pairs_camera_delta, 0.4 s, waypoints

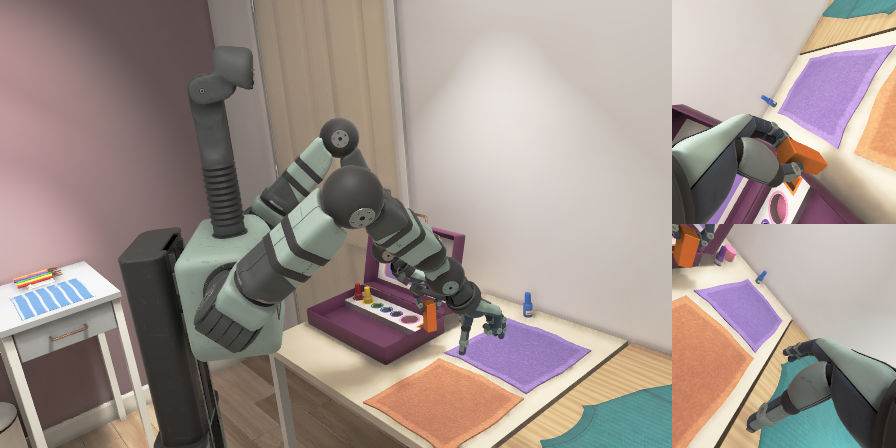R 287 233 1136, 11 95 30, 83 -25 49, 81, tips 13 -11 103, 20 89 104, 5 90 105, -9 34 56. L 237 210 1462, 12 95 29, -93 21 -29, 21, tips 12 -22 104, 20 -55 105, 5 -56 105, -9 -36 47. Base. Camera 798, -11 -95 -30

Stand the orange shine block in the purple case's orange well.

R: position x=+1 y=+0 z=+0 rotation rx=-0.1 ry=+0.0 rz=+0.0 thumb thumb_x=+0 thumb_y=+0 thumb_z=+0 index index_x=+0 index_y=+0 index_z=+0 middle middle_x=+0 middle_y=+0 middle_z=+0 ring ring_x=+0 ring_y=+0 ring_z=+0 | L: position x=-3 y=-29 z=+55 rotation rx=-1.5 ry=-13.6 rz=-5.4 grip=-15 thumb thumb_x=+2 thumb_y=-17 thumb_z=-5 index index_x=-1 index_y=+9 index_z=-3 middle middle_x=+0 middle_y=+8 middle_z=-3 ring ring_x=+0 ring_y=+0 ring_z=+0 | base forward=+0 left=+0 turn_left=+0.0
